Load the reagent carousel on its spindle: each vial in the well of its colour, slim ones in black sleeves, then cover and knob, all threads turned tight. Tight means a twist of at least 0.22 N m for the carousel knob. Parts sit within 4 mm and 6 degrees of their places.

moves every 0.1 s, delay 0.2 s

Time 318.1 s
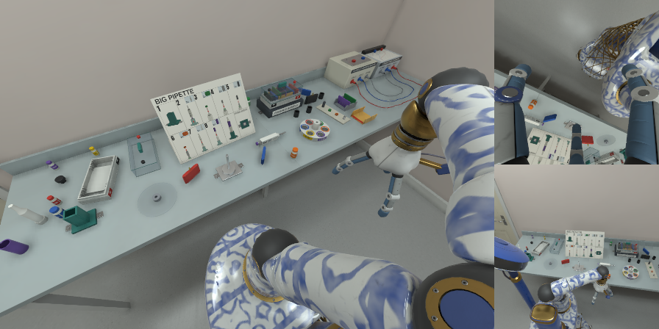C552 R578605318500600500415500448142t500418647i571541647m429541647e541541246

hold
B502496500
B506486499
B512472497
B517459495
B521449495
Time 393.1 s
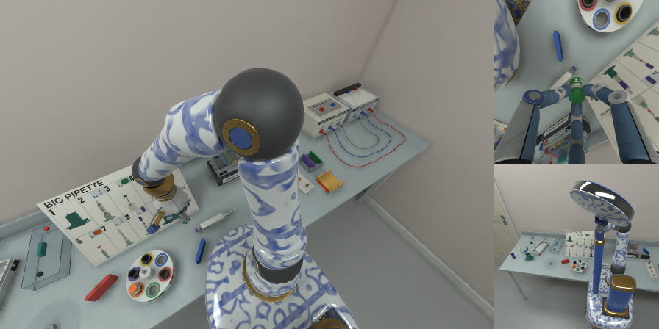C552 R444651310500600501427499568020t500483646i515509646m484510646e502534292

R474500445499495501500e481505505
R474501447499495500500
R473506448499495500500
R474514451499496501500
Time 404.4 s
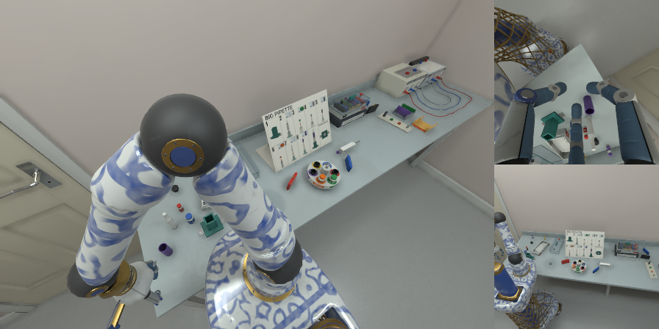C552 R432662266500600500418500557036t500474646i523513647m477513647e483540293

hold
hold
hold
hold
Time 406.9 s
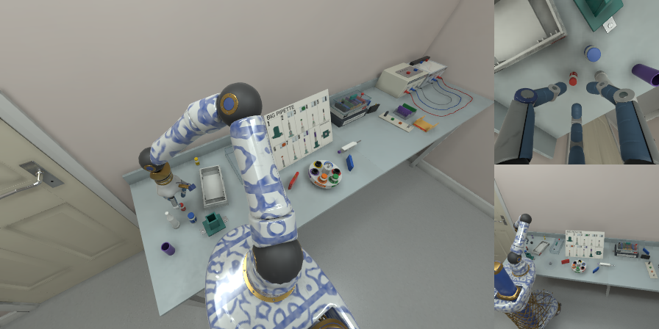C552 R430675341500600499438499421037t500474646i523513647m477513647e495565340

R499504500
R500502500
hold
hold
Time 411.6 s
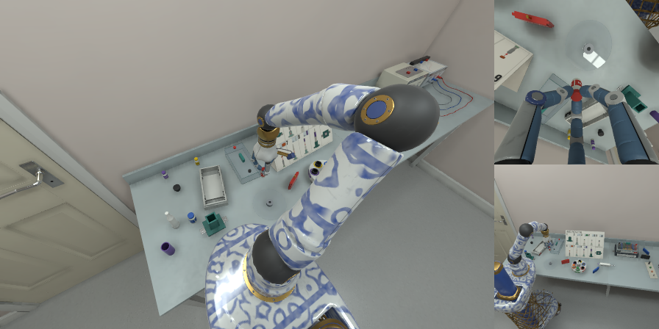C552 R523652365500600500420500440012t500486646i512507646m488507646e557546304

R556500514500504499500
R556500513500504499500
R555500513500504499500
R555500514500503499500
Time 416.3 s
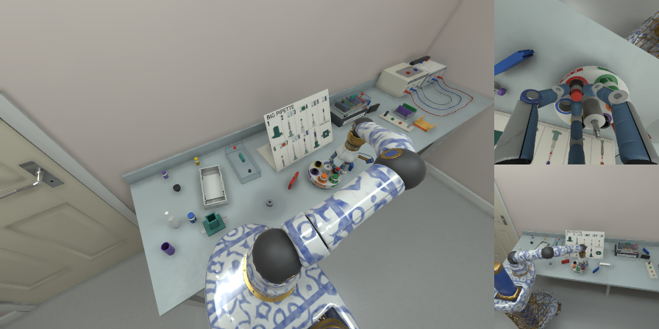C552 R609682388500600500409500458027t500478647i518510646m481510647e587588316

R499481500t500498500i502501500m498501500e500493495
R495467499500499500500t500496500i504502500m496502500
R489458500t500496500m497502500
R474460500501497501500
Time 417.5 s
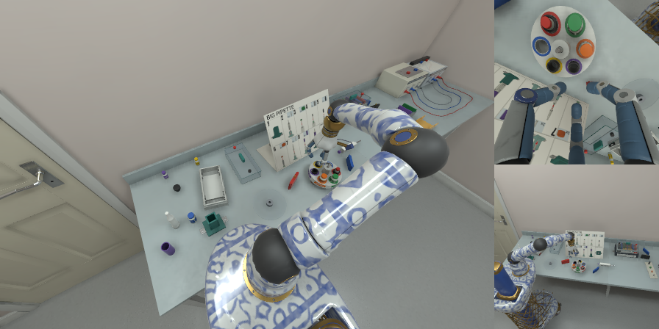C552 R572662387499600503416501446037t500473647i523513647m477513647e576566311

R441500503501494501500
R441500504501494501500
R440500504501494501500e483497518
R441500506501494501500
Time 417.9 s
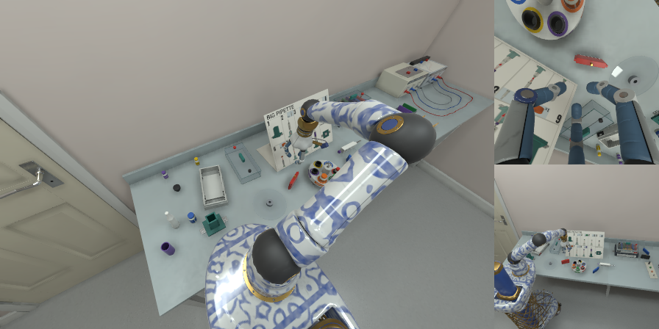C552 R547662388498600504421501439037t500473647i523513647m477513647e568562317

R441500506501494501500
R441500507502494501500
R441499507502495501500
R441499508502495501500
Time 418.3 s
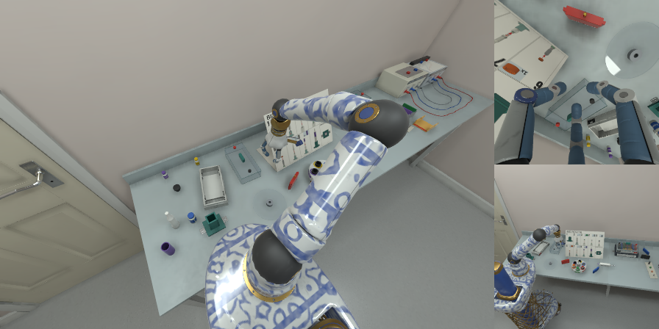C552 R523662391497600505427501432037t500473647i523513647m477513647e559561326

R442500508501494501500
R441500509501494501500e473510525
R442499510502494501500
R442500510502494501500
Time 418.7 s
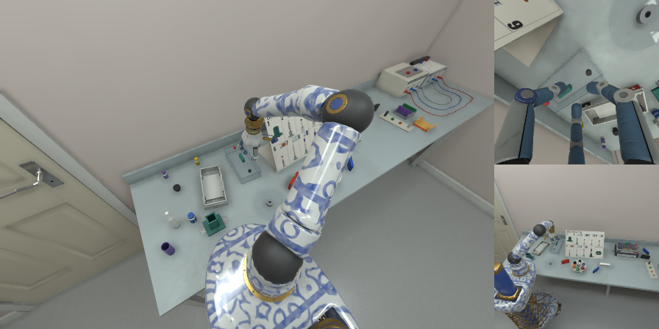C552 R499662394496600507432502426037t500473647i523513647m477513647e547563336

R442500510502494501500
R442500511502494501500
R443499512502494500500
R442499513502495500500
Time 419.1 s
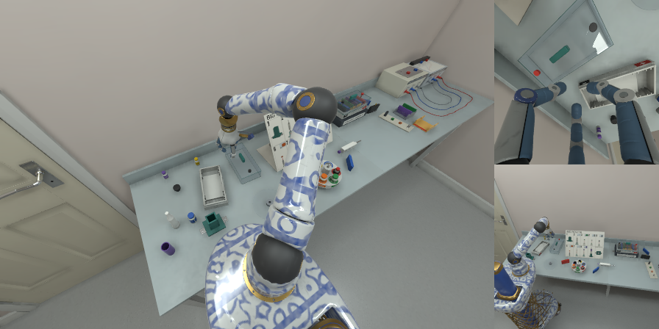C552 R475662398495600508439503421037t500473647i523513647m477513647e533568345

R443500513502495501500e460521516
R443503514502494501500e458525515
R446507514502494501500e456527512
R456520511502495500500e462527508
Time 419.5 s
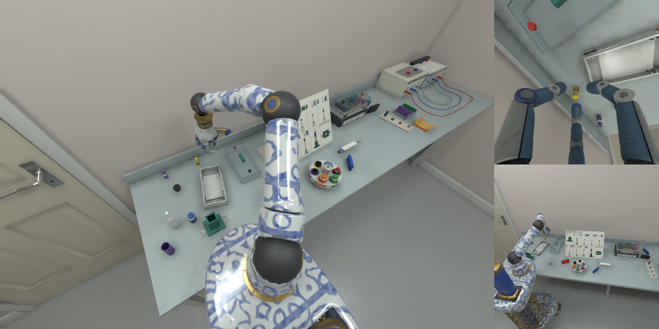C552 R451662404494599510445505416037t500473647i523513647m477513647e515577352

R469531508502496501500e472528508
R484533505502497501500e485522506
R494528503e494516505
R499518501
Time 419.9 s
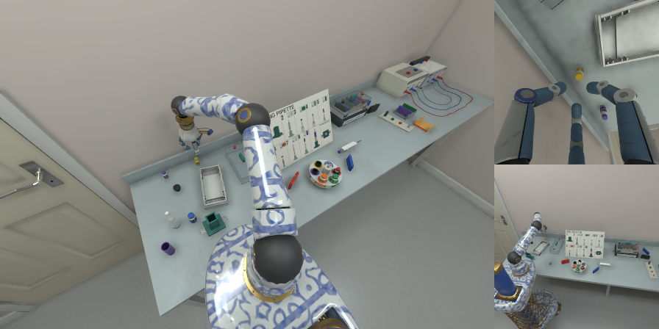C552 R434671408493599511451506413037t500473647i523513647m477513647e502588355

R500511501
R501505500
R501502500
hold
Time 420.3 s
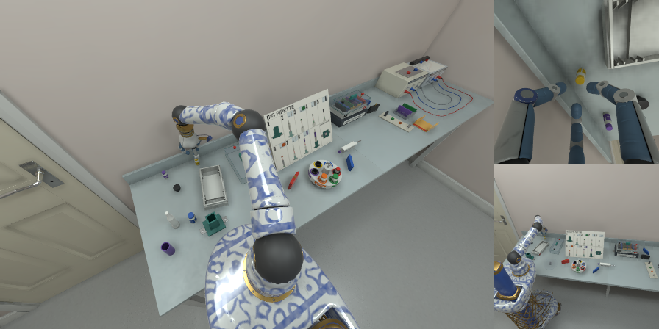C552 R433678408492599512452506413037t500473647i523513647m477513647e502591356

R500500500
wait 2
R500500500499500499500
R501500500497500498500
R501500500495500497500
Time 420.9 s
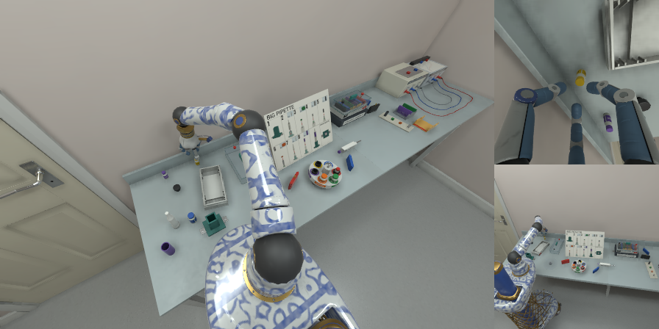C552 R433678408492599512452507413037t500473647i523513647m477513647e501591356

R501499500494500496500
R501499499495500496500
R501500498496500497500
R501500499497500498500
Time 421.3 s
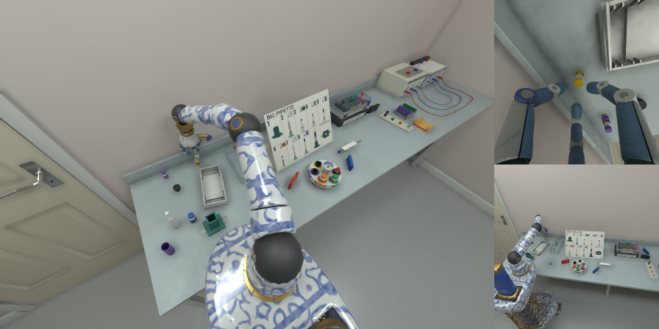C552 R434678408497600505452503412037t500473647i523513647m477513647e497595356

R501500500498500498500
R500500500498500499500
hold
hold
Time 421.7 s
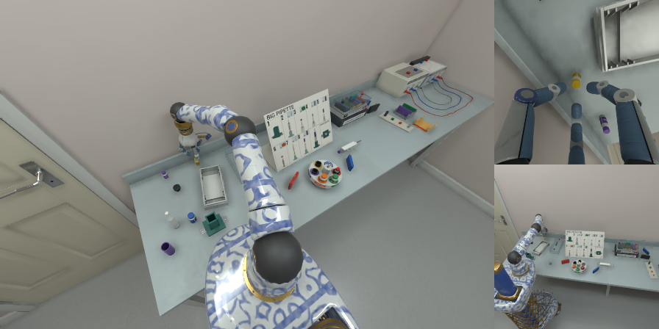C552 R434679408500600501452501412037t500473647i523513647m477513647e495597356

hold
hold
R501505500t500505500i496498500m505498500
R501511501
R500516501t500505500i496498500m504498500
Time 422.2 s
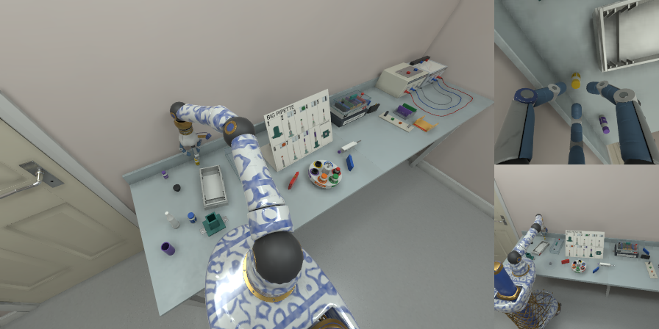C552 R434679408500600500452500412035t500475647i522513647m478513647e495597357

R499518501t500504499i495497498m505497498
R500516500t500501500i499499500m500499500
R500511500t500502500i499499500m502499500
R500506500t500504501i495497501m503498501
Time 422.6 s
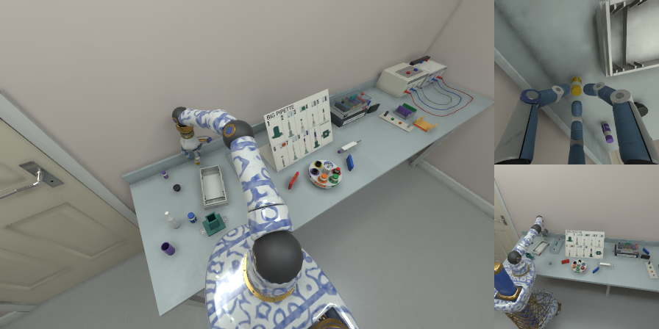C552 R434686408500600500452500412024t500480646i517510646m483510646e494601357

Rt500505500i497498500
R500501500t500505500i496498500m504497500
Rm503498500
Rt500505498i494497497m506496497
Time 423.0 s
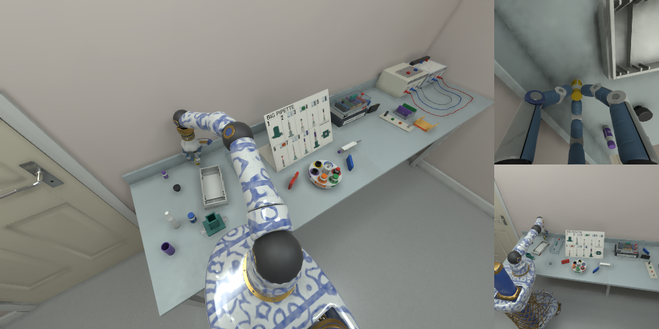C552 R434688408500600500452500412017t500484647i514508646m486508647e494602357

Rt500508495i489494494m511493493
Rt500511494i486492492m515492491
R501500500m514492492
R501499500m513492492
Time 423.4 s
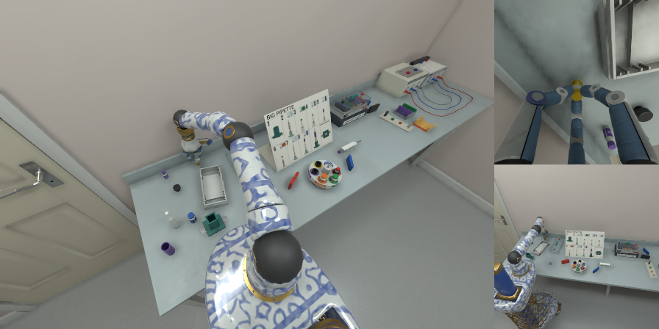C552 R434688408500600500452500412013t500486646i513507646m488507646e494602357

R500491500t500508496i490494494m510494494
R500482500
R501468499500501500500i490494495
R504458499500502500500
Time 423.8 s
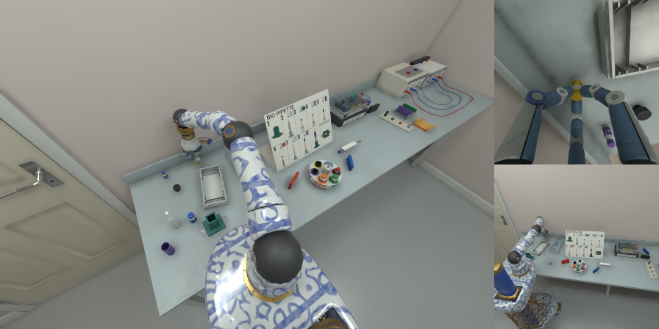C552 R434685408500600500452500412013t500486646i513507646m487507646e494600357

R514453497500505500500e517471497
R525456496500509500500e528469497
R539467494500510500500i489494494m511493494
R548481492499511500500t500510495i487493493m512492493
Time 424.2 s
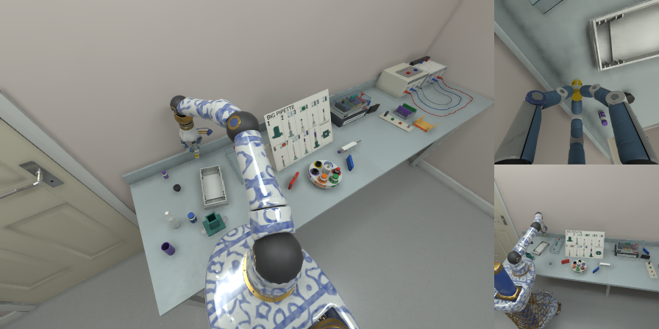C552 R440667407500600501446501416013t500486646i513507646m487508646e501588355

R554492491499511500500t500511495i486492492m514491492
R556498491499510500500t500512494i485491491m515491491
R557500491499510499500
R555500491499510499500e540484486
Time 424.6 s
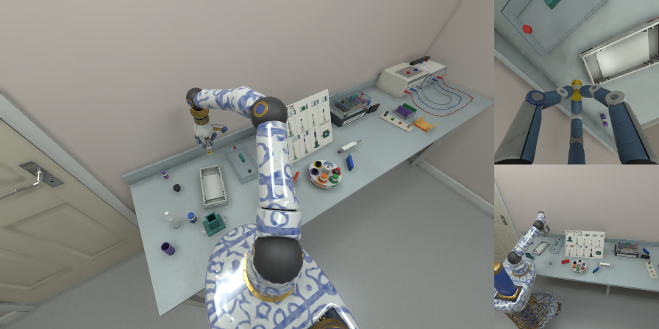C552 R460662404500600501434500425013t500486646i512507646m487507646e520576352

R555500492499511500500e539485485
R556500492499511500500e537486483
R556500492499511500500t500508497i491494495m510494495e534487481
R555500493500510499500t500508496i490494494m510493494e531489480
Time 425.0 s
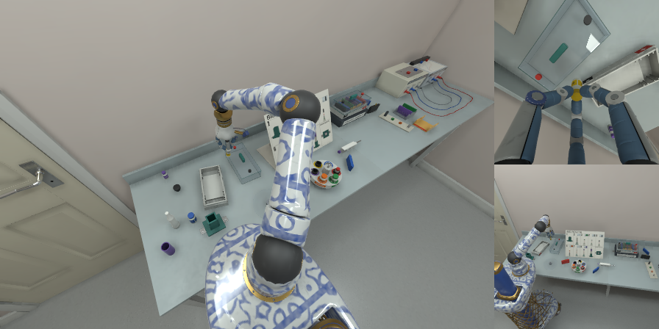C552 R483662400500600500423500436013t500486646i512507646m487507646e536569345

R556499494500510499500i490494495m510494495
R556499494499510500500
R555499494499510500500
R556500495500510500500
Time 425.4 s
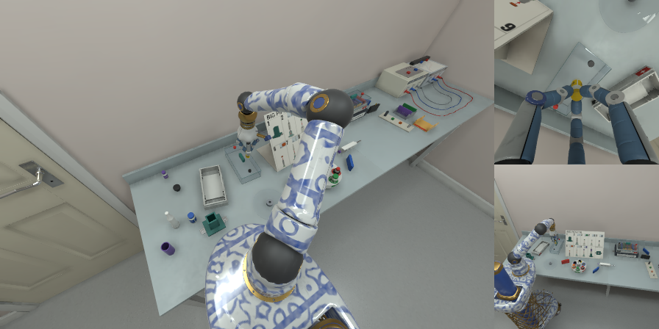C552 R506662397500600500415500448013t500486646i513507646m487507646e549565336

R556500496500511499500
R555500496499511499500e523499483
R556500497499510499500
R556500497500510500500
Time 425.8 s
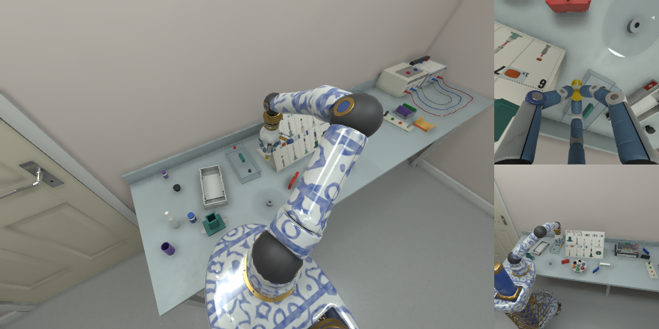C552 R530662395500600500408500462013t500486646i513507646m487507646e558563328

R556500498500511500500
R555499500500511500500
R555500502500510499500
R555500503500510499500e517511493
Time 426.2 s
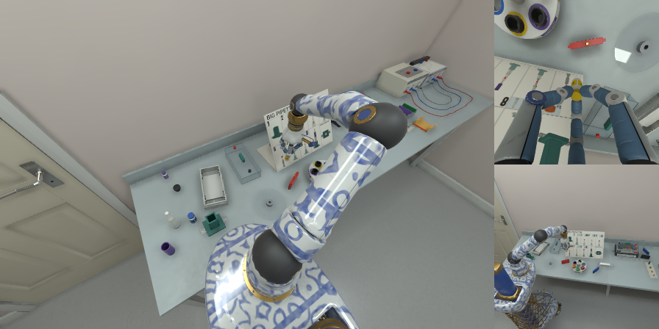C552 R553662395499600500403499476013t500486646i513507646m487507646e566564322

R556499504500510499500e517515495
R554500506500510500500i489493494m511493494
R550502507500509500500i490494494m510493494
R542505507500507499500t500509495i489493493m511493493
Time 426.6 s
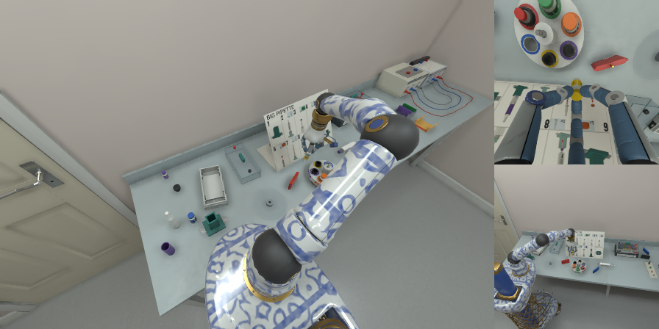C552 R576662397499600500400499490013t500486646i513507646m487507646e573570321

R530511505500504499500t500511495i487492492m513492492
R516515504t500512494i486491491m514491491
R506513502t500511495i488492493m513492493
R501508501501500499500t500508496i491494495m509494495
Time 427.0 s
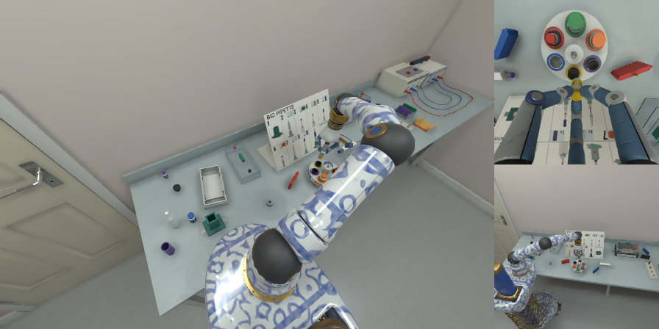C552 R589666399499600499400499497013t500486646i512507645m487507646e576577323

R500504500
R500502500
hold
hold
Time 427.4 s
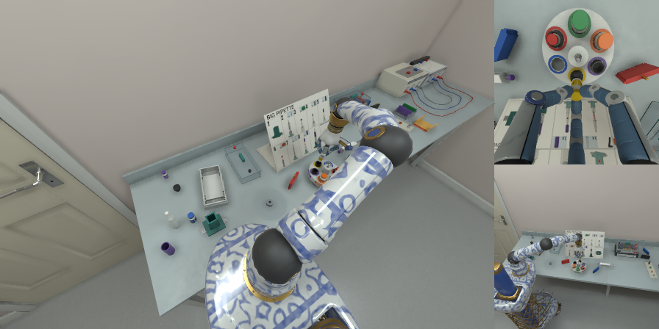C552 R589668399500600500400500497013t500485646i513507645m487507646e577578323

hold
R499507500
R499515500
R499519501
R500518500
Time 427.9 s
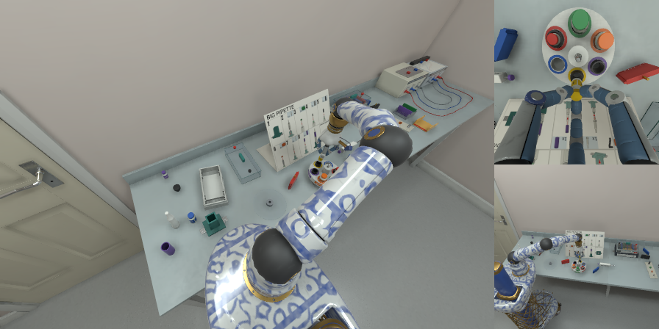C552 R589670399500600500400500497013t500485646i513507645m487507646e577579324

R500517500
R500517500
R500516500
R500513500
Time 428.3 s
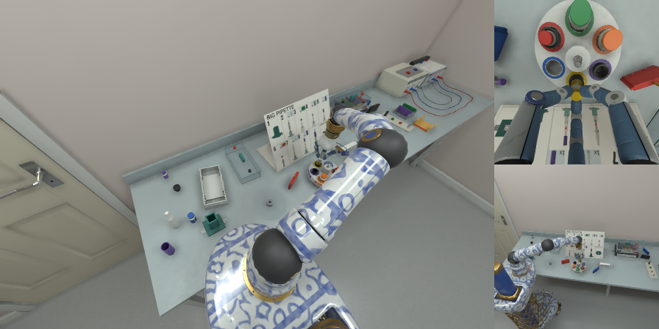C552 R589678399500600500400500497013t500485646i513507645m487507646e578583326

R500507500
hold
Rt500509496i490494495m510494495
Rt500511495i489493493m512493493
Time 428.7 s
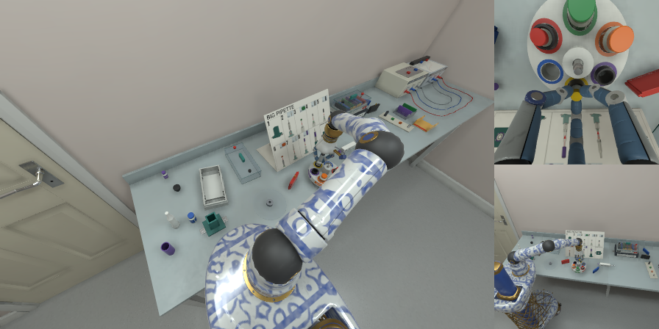C552 R589682399500600500400500497013t500485646i513507645m487507646e578584326

Rt500508496i491494495m509494495
R500500500t500503499i497498499m503498499
Rt500499500i501500500m499500500
Rt500499500i501501500m499501500
R500500500t500498500i501501500m498501500
Rt500498500i502501500m498501500
Rt500495500i504502500m496502500
Ri504503500m496503500
Rt500496500
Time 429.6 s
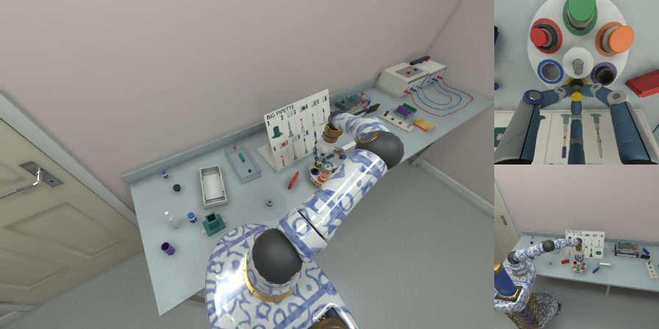C552 R589682399500600500400500497021t500481646i516508646m484509646e578584326

R500497500i502502500
R500490500e501497497
R495482498t500496500i504502500m496502500e500491494
R483476494500499500500
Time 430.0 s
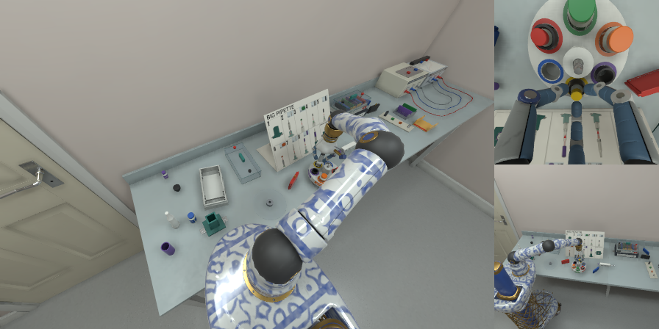C552 R589681399500600500400500497028t500477646i519511646m481511646e578584326

R470476490500498500500i503502501
R457484486500495501500
R450494484500493501500
R447499484501492501500i501500500
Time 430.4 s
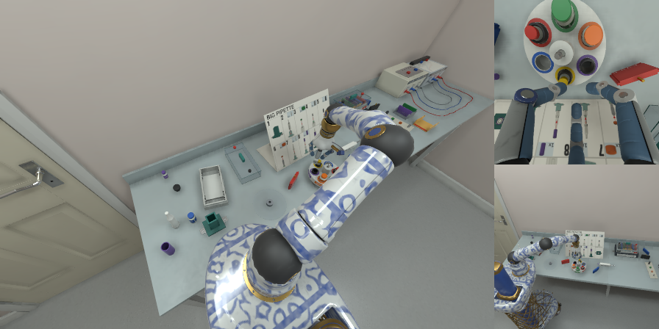C552 R578672396500600501400500494036t500474646i522513647m477513646e575574322

R446500484501492501500e489483496
R445500485500492502500
R446500486500492502500
R445500487500491502500
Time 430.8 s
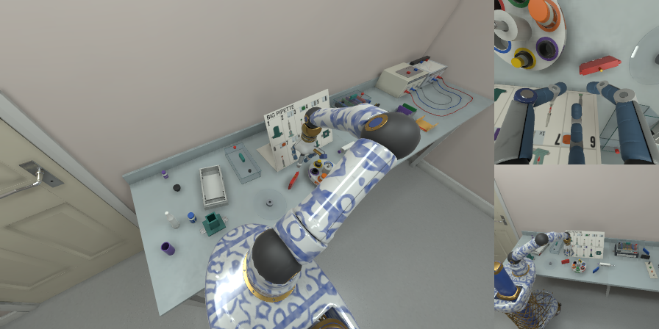C552 R556672389499600502402500482037t500474646i523513647m477513646e570566320

R445500488501491501500
R445500489501492501500
R445500490501492501500e483494510
R445500491501492502500
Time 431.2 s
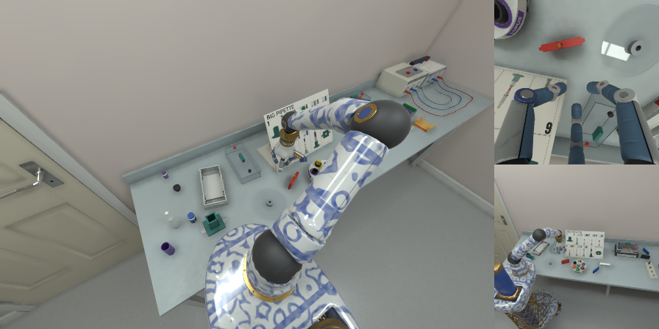C552 R533672384498600503404499471037t500474646i523513647m477513646e561560322

R445500492501492502500
R445500493501492501500
R444500494501491501500
R444500495501491501500
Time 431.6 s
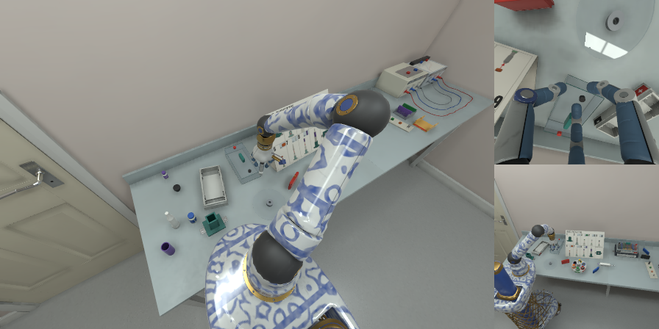C552 R510672380496600504408499460037t500474646i523513647m477513646e552558328

R444500496501492501500
R443500497501492501500e473507519
R444500497501492501500
R444500499501492501500
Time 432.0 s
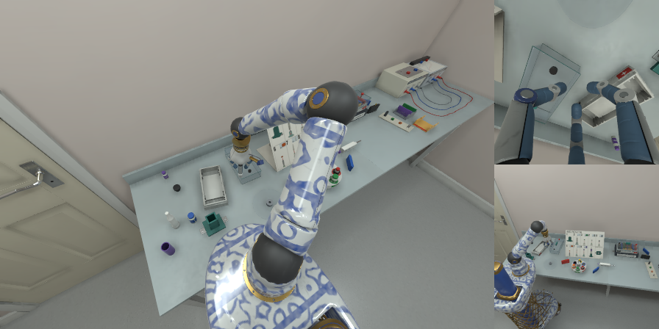C552 R487672378495600505414499449037t500474646i523513647m477513646e540559335

R443499500501492501500
R443500501502492501500
R445500501502492501500
R444500502502491501500e467517515
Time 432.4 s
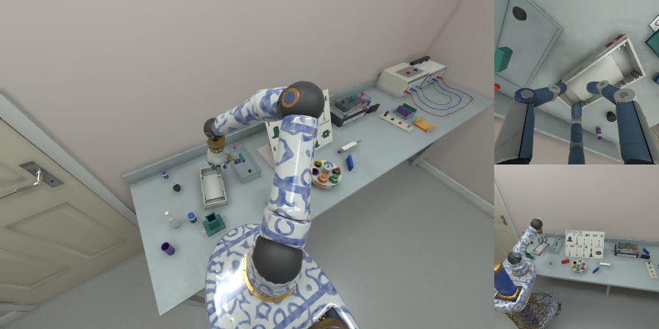C552 R463672378494600506420499439037t500474646i523513647m477513646e527564343

R445499504502492501500
R444500505502492501500
R444499505502492501500
R445500506502492501500
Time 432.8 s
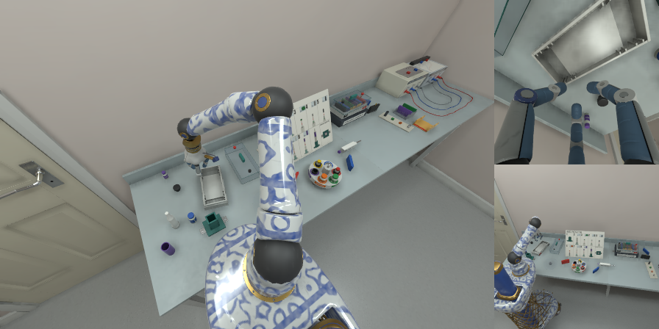C552 R440672380493599507428500430037t500474646i523513647m477513646e511571348

R446500507502492501500
R446500508502492501500
R446500509502492501500
R451503509502493501500
